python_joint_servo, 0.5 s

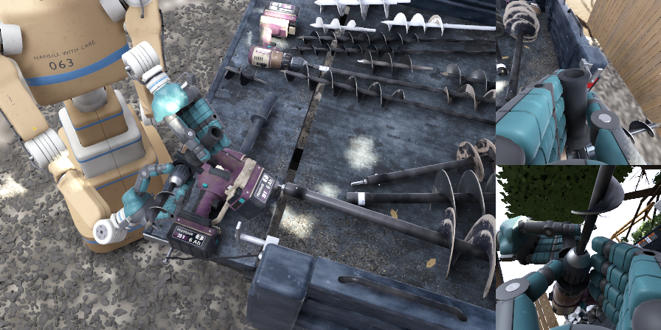R joints 43 -4 49 131 -77 25, 625 105 304, 7 79 61, 81 31 -49, 42, tips 0 -37 180, 43 31 184, 14 31 184, -14 31 184, -43 31 184. L joints 50 -6 125 149 110 -59, 622 196 416, 85 24 -46, 43 -83 36, 22, tips 0 21 194, 43 -27 197, 14 -27 197, -14 -27 197, -43 -27 197. Torso joints 479. Camera 1325 -66 1581, -44 25 -86, 45 89 2
right.servo_j([0.749, -0.067, 0.854, 2.278, -1.336, 0.428])
right.gripper.move(0.042)
right.move_thumb(0.000, -0.037, 0.180)
right.move_index(0.043, 0.031, 0.184)
right.move_middle(0.014, 0.031, 0.184)
right.move_ring(-0.014, 0.031, 0.184)
right.move_little(-0.043, 0.031, 0.184)
left.servo_j([0.881, -0.100, 2.184, 2.607, 1.924, -1.036])
left.gripper.move(0.022)
left.move_thumb(0.000, 0.021, 0.194)
left.move_index(0.043, -0.027, 0.197)
left.move_middle(0.014, -0.027, 0.197)
left.move_ring(-0.014, -0.027, 0.197)
left.move_little(-0.043, -0.027, 0.197)
torso.move(0.479)

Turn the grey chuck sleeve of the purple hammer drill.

right.servo_j([0.748, -0.067, 0.861, 2.274, -1.337, 0.427])
right.gripper.move(0.047)
right.move_thumb(0.000, -0.040, 0.180)
right.move_index(0.043, 0.033, 0.184)
right.move_middle(0.014, 0.034, 0.184)
right.move_ring(-0.014, 0.033, 0.184)
right.move_little(-0.043, 0.033, 0.184)
left.servo_j([0.878, -0.137, 2.180, 2.541, 1.877, -1.087])
left.gripper.move(0.007)
left.move_thumb(0.001, -0.068, 0.138)
left.move_index(0.042, 0.034, 0.174)
left.move_middle(0.013, 0.034, 0.174)
left.move_ring(-0.013, 0.034, 0.173)
left.move_little(-0.042, 0.034, 0.173)
